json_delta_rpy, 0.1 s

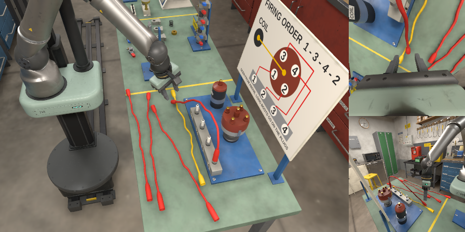R 213 497 74, -10 25 -96, 50 -83 -26, 44. Base. Camera 978 342 832, -64 14 -76, 21 98 1

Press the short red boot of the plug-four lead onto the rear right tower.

{"arm": {"position": {"x": -0.4, "y": 0.2, "z": -0.6}, "rotation": {"roll": -0.4, "pitch": 0.0, "yaw": -0.4}}}
